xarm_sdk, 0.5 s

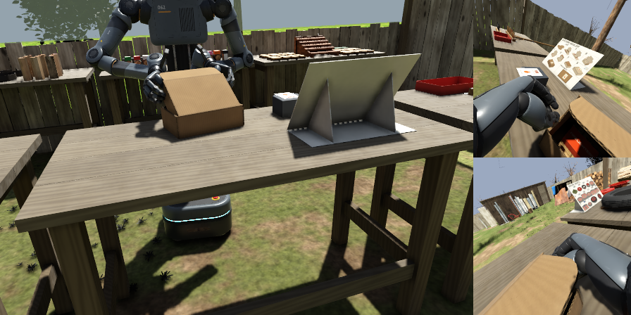R 597 -64 990, 61 55 -57, 66 -75 0, 0, tips 17 37 123, 24 54 125, 6 53 122, -14 60 120. L 456 182 993, 81 -8 -57, -10 -100 0, 3, tips 17 -37 122, 24 -57 124, 6 -55 123, -14 -60 120. Base. Camera 1875 63 1249, -91 10 -39, 13 99 -4
right.set_servo_cartesian([597.3, -63.7, 990.5, -179.6, -55.3, 41.2])
right.set_gripper_position(0)
right.move_thumb(17.3, 37.5, 123.3)
right.move_index(24.1, 54.0, 125.2)
right.move_middle(5.6, 52.9, 122.4)
right.move_ring(-13.8, 60.3, 120.3)
left.set_servo_cartesian([456.5, 181.7, 992.8, 179.6, -55.0, -5.2])
left.set_gripper_position(27)
left.move_thumb(17.4, -36.6, 122.3)
left.move_index(24.4, -57.1, 124.0)
left.move_middle(5.6, -55.3, 123.4)
left.move_ring(-13.8, -60.0, 120.2)
base.move(0.0, 0.0, 0.0)

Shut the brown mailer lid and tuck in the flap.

right.set_servo_cartesian([597.6, -62.9, 987.3, -179.4, -54.6, 41.3])
right.set_gripper_position(3)
right.move_thumb(18.2, 52.4, 118.0)
right.move_index(23.3, 39.3, 119.0)
right.move_middle(5.6, 52.7, 122.3)
right.move_ring(-13.9, 60.2, 120.3)
left.set_servo_cartesian([448.6, 234.6, 1010.8, 193.6, -43.7, -50.5])
left.set_gripper_position(614)
left.move_thumb(17.2, -0.2, 124.2)
left.move_index(27.9, -92.0, 124.9)
left.move_middle(5.6, -89.3, 125.3)
left.move_ring(-16.8, -93.7, 120.6)
base.move(0.1, 0.0, 0.0)
